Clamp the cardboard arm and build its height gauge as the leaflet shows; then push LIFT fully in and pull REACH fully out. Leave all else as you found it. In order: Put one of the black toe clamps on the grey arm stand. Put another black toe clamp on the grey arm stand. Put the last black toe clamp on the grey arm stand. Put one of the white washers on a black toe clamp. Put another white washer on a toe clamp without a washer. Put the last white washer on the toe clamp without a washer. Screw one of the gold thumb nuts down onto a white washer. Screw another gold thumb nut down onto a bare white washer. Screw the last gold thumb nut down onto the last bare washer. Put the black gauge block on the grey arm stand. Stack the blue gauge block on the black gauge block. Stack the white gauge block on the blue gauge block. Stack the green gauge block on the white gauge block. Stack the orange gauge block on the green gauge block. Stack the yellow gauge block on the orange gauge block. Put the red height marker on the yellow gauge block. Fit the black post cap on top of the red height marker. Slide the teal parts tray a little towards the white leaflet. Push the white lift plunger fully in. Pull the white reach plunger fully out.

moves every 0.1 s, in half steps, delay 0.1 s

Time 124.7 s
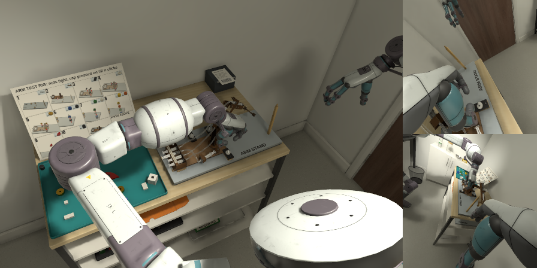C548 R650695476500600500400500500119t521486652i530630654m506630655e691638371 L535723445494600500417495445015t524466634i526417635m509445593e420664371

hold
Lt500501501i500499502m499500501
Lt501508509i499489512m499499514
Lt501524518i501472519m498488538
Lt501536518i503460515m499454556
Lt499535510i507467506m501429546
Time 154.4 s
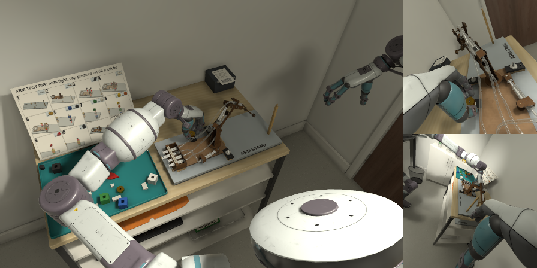C548 R650695476500600500400500500119t521486652i530630654m506630655e691638370 L497733465500600500439500421025t524466653i533421654m508421653e410692358

L500500500502426501500t502497499
L500500500501426503500t498500500i501498501m501499501
L500500500501446503500t497502501i501502501m501502501
L500500500501474503500t498495499i500501500m501501500
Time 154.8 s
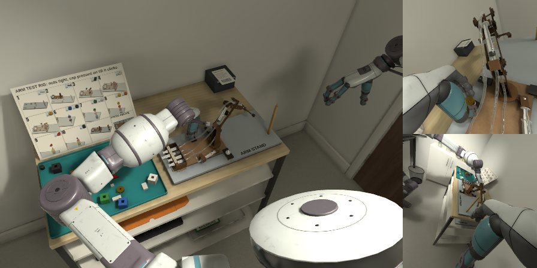C548 R650695475500600500400500500119t521486652i530630654m506630655e691638370 L498733465501600500488500401025t523466653i534420654m509421654e410691359

L500500500501522503500t500483496i499507498m500507498e495492496
L500500500500562500500t502472491i498511496m499511495
L497498501500576500500t502475492
L498498504501576498500m499510496
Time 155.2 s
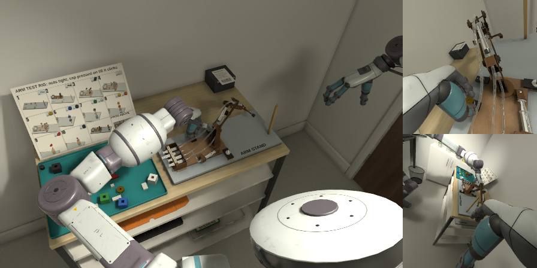C548 R650695475500600500400500500119t521486652i530630654m506630655e691638371 L498733465500600500465500406017t524461652i533425653m509423653e409691358

L500498504501574498500t500478493i499507498e503502503
L500498504501574498500t500479494m500508497
L500498504500576500500t499481494i499506498
L502498505498580499500t499483495i499505499m500507498
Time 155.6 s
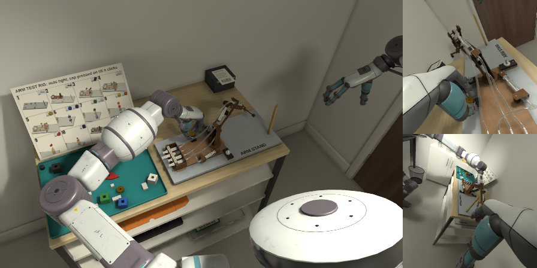C548 R650695475500600500400500500119t521486652i530630654m506630655e691638371 L497733465500600501421500439016t525461653i533425653m509424653e410692358

L502500505498588499500t498485496i499504499m500506498e558534554
L502498505499590497500t498489497i500503499m500504498
L505500504498566499500t499496499i500501499m500501499
L505498504500536500500t499500500i500500499m500499500
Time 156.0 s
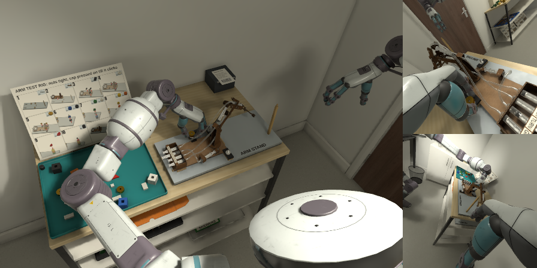C548 R650695476500600500400500500119t521486652i530630654m506630655e691638370 L497733465501600501400501496017t525462653i533425653m509424654e420698368

L503498503500516500500t499500500i500499500
Lm500499500
Lt499500499i500499500m500498500
Li500499500
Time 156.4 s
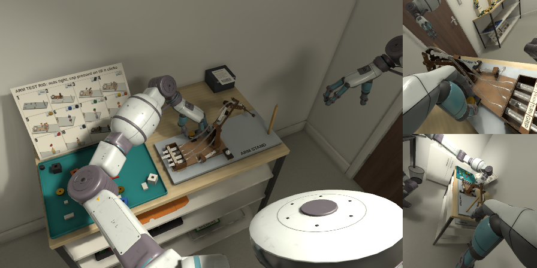C548 R650695475500600500400500500119t521486652i530630654m506630655e691638370 L498733465501600501400501507021t526465653i533424653m509423654e424698372

L502500501500494500500t498499499
L502500501500460500500
L500500500500426500500
L500500500500414500500t498497499e443490444
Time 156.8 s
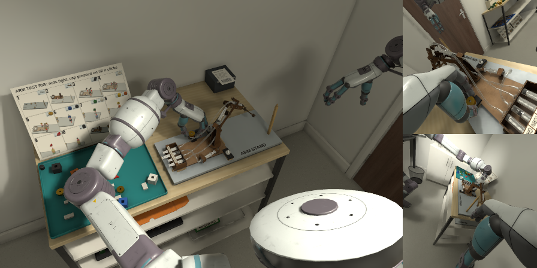C548 R650695476500600500400500500119t521486652i530630654m506630655e691638370 L498733466500600501401500486024t525466653i533423653m509421654e422698370

L501498498501416498500
L503498499503422499500t500497499
L503500499503426499500t502496500
L502500501503428499500
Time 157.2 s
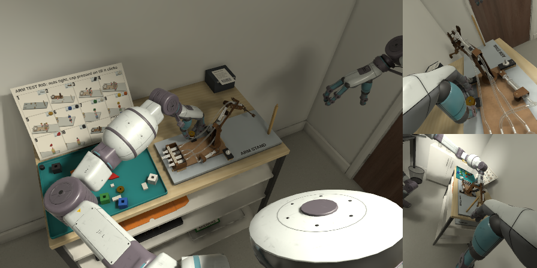C548 R650695475500600500400500500119t521486652i530630654m506630655e691638371 L498733465500600500427500431024t523466652i533423653m509421654e412696360

L500500500502428501500t502495500e490488492
L503500499502426501500t502495499
L503500499502424501500t499499500i500497502m500500501
L502500501502442501500t498501500i500500501m500502501
